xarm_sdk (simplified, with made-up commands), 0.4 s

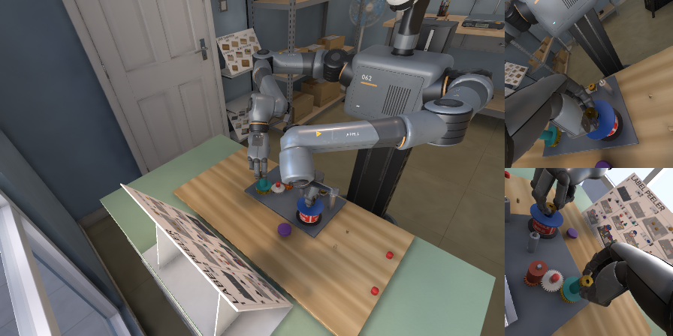R 570 -172 104, -1 -1 -100, 83 56 -1, 18, tips 17 29 123, 25 65 125, 6 63 124, -13 41 58. L 572 24 109, 0 0 -100, 96 29 0, 19, tips 17 -29 123, 25 -65 125, 6 -65 124, -14 -43 56. Base. Camera 1032 287 662, -52 -57 -64, -70 71 -6
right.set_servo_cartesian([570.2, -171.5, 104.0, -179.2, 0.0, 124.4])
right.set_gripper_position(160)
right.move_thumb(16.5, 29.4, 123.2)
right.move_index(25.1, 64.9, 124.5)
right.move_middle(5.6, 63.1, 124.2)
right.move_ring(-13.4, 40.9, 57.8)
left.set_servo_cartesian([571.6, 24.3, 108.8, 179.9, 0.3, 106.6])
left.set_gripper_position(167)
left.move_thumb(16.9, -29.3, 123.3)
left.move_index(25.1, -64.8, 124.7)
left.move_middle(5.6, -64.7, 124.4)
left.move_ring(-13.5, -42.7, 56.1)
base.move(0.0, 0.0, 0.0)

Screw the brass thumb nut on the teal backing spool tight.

right.set_servo_cartesian([570.9, -169.8, 103.8, -179.8, 0.5, 77.2])
right.set_gripper_position(28)
right.move_thumb(18.6, 42.3, 119.2)
right.move_index(24.1, 57.3, 122.5)
right.move_middle(5.6, 56.6, 121.7)
right.move_ring(-13.3, 41.7, 56.7)
left.set_servo_cartesian([571.9, 22.5, 108.3, 179.9, -0.1, 77.8])
left.set_gripper_position(51)
left.move_thumb(16.9, -29.2, 123.4)
left.move_middle(5.6, -64.6, 124.4)
left.move_ring(-13.4, -42.6, 56.4)
